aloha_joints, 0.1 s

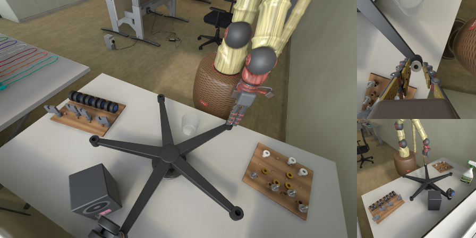R joints -37 -6 34 116 0 35 92, 346 240 145, 0 0 -100, -83 -56 0, 31. Torso joints 184. Base. Camera 851 361 679, -48 -41 -78, -70 71 6
[-0.647, -0.109, 0.596, 2.032, 0.004, 0.615, 1.614, 0.23, 0.184, 0.000, 0.000, 0.000]

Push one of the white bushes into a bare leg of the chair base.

[-0.644, -0.115, 0.581, 2.029, 0.006, 0.649, 1.610, 0.14, 0.184, 0.000, 0.000, 0.000]
